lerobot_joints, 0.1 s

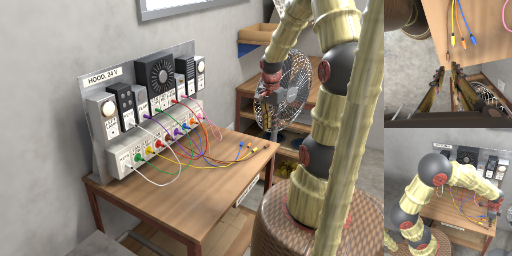R joints 49 -4 34 107 -7 39 57, 319 -368 102, -2 -10 -99, 98 -18 0, 19. Torso joints 171. Camera -63 692 679, 53 -71 -47, -81 -58 -4
{"j1.pos": 49.2, "j2.pos": -3.5, "j3.pos": 34.2, "j4.pos": 106.9, "j5.pos": -7.4, "j6.pos": 38.7, "j7.pos": 56.8, "grip.pos": 15, "t1.pos": 171.3}

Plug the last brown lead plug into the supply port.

{"j1.pos": 49.0, "j2.pos": -3.1, "j3.pos": 34.8, "j4.pos": 106.9, "j5.pos": -8.2, "j6.pos": 37.6, "j7.pos": 58.4, "grip.pos": 15, "t1.pos": 171.3}
